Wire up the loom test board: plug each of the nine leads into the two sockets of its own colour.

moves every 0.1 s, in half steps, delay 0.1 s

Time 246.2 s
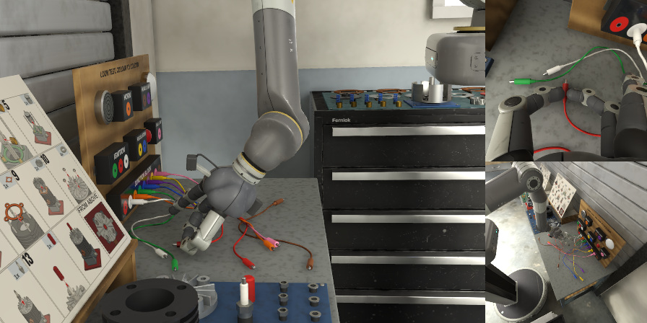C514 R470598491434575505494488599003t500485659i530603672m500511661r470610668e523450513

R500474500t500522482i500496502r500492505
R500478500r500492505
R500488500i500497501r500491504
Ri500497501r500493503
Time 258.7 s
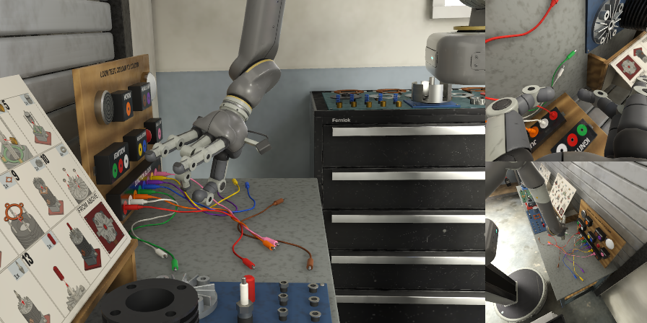C514 R472577493459575449482438424038t500468658i530623659m500530660r470625657e531432512

R480508482502428510500e476546506
R478508482504426516500
R478510478508426528500
R476510476509426540500
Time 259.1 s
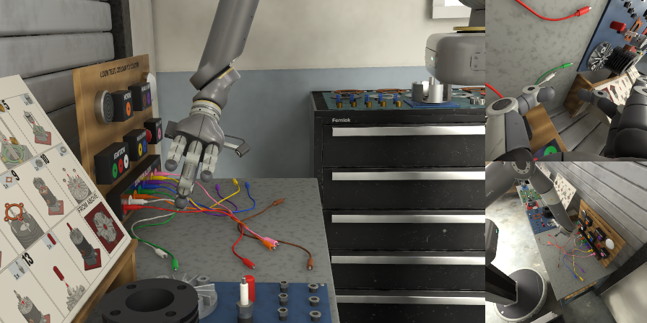C514 R468579489482574435534443425038t500468658i530623659m500530660r470625657e526442512

R476510476509426546500
R474508476509428546500
R474508474509436544500
R476510476505446540500
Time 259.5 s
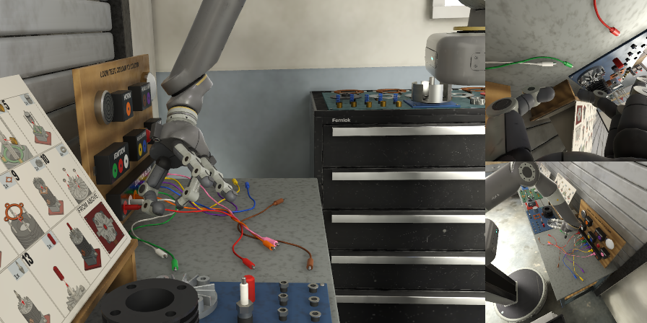C514 R463581483492575434584470456038t500468658i530623659m500530660r470625657e523450509

R480508482504456532500
R482506486502466522500
R484504486502480512500
R490504490500492506500
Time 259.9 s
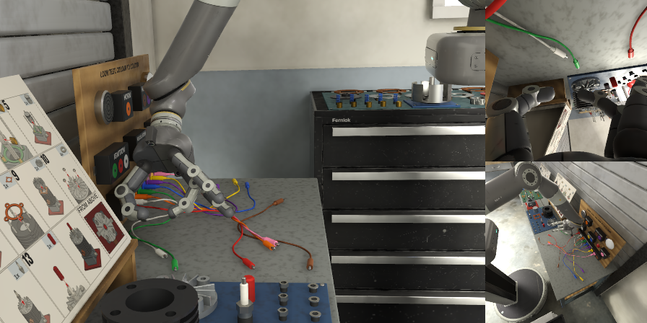C514 R459583479497575434597487481038t500468658i530623659m500530660r470625657e522455507

R494502496500498502500
hold
R500500500
hold
hold
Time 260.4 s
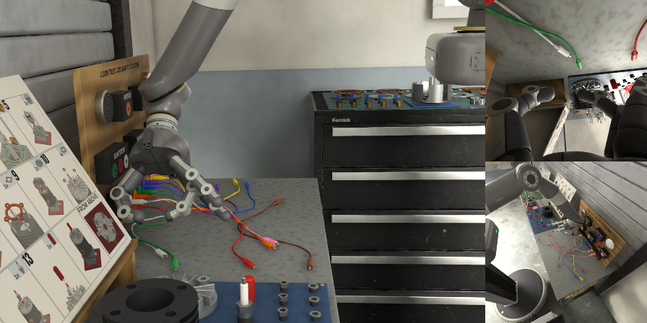C514 R458583479497575434598487482038t500468658i530623659m500530660r470625657e522456507

hold
R502508504498502496500
R504518508498502492500
R506534512498504494500
R506544512500506498500
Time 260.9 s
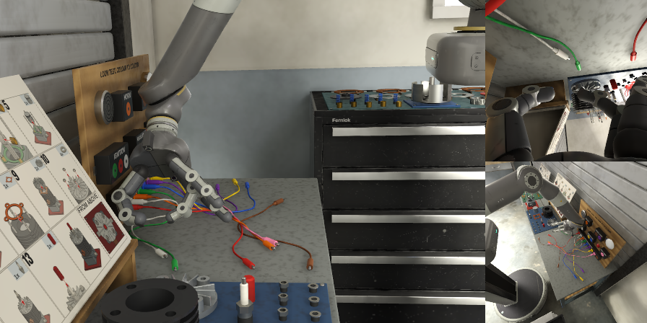C514 R459586480499574433597484480038t500468658i530623659m500530660r470625657e520460509

R506546512500506500500
R504542510500506500500
R504536508
R502528502
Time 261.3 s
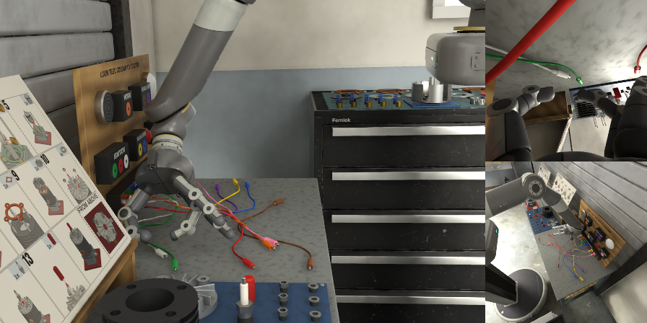C514 R460596482497574433596483476038t500468658i530623659m500530660r470625657e519467510

R500518500
R500510500t500505500i500502498m500496500
Rt500506500m500495500
R500502500m500495500
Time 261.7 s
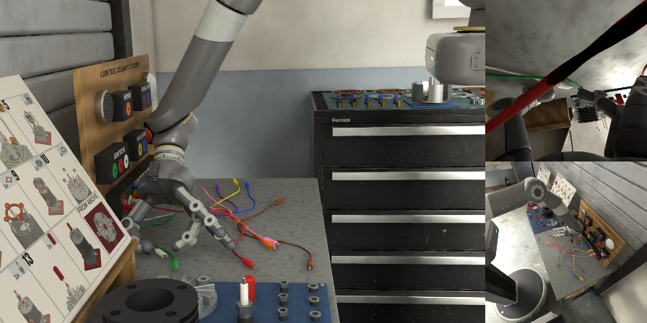C514 R460600483497574433596483476035t500470658i530623659m500528660r470625657e519469511

R500502500m500495500
Rt500502500m500495500
Rt500502500m500495500
Rt500503500m500495500
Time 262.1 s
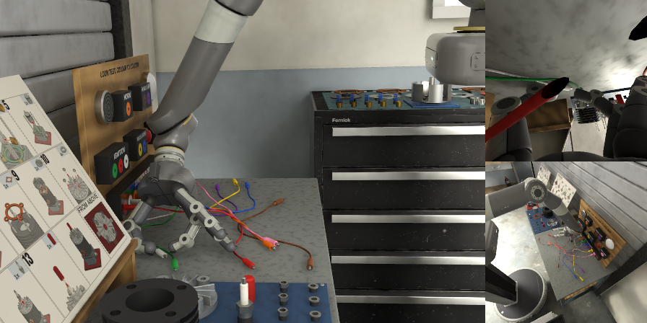C514 R460600483497574433596483476025t500474658i530622659m500522660r470625657e519469511

Rt500504500m500495500
Rt500504499m500495500
Rt500504499m500495500
Rt500504499m500495500
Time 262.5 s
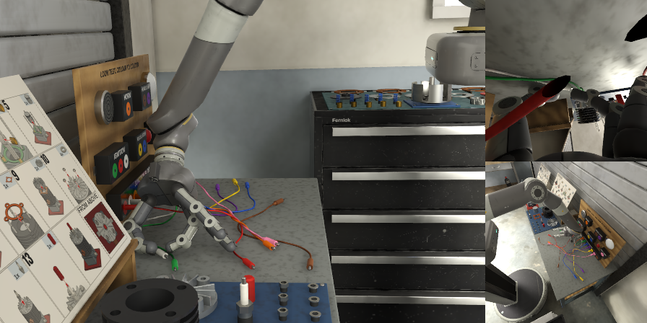C514 R460600483497574433596483476016t500477658i530622659m500517660r470625657e519469511

Rt500504500m500499500
R500502500t500504500m500501500
R500504500500500504500t500504500
R502506500502500508500t500505500
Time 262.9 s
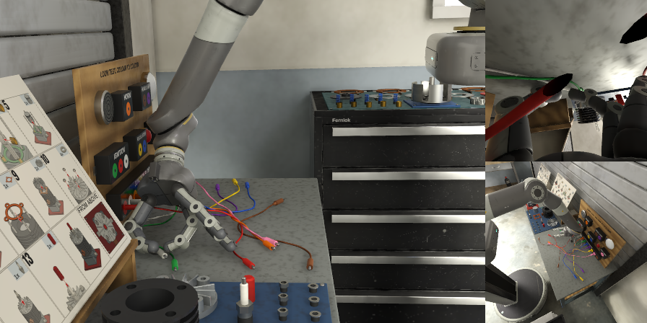C514 R460600483496574433596484476010t500481658i530622659m500515660r470625657e519469511

R502506500502500506500
Rt500505500
hold
R502506498500502500500t500504500
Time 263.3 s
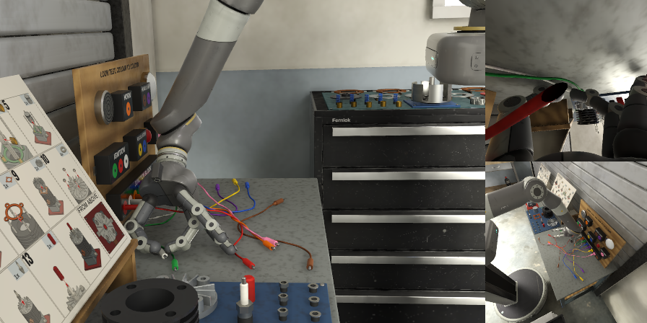C514 R460600483494575434596487476008t500485658i530622659m500517660r470625657e519468510

Rt500502498i500502498m500494497r500499501
R502502500500500500500i500501499r500496503
R500500500t500501498i500499500m500493497r500495504
R500494500t500502498i500499500r500494505
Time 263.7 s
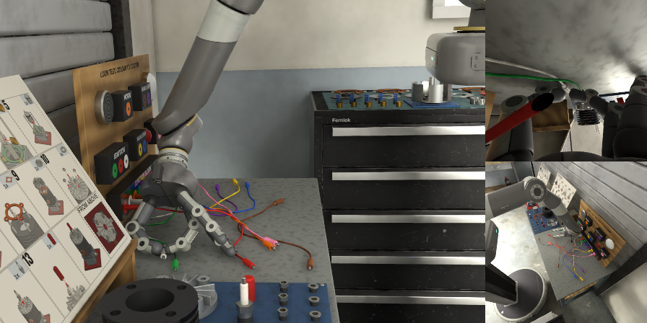C514 R460601483493575434596488476005t500486658i530621660m500514659r470622659e519468510

R500488500t500503498i500499501m500494498r500494505
R500484500t500504498i500501499r500494504
R500476500t500505498i500501499m500493497r500494504
R500472500t500506497i500499501m500492496r500494504
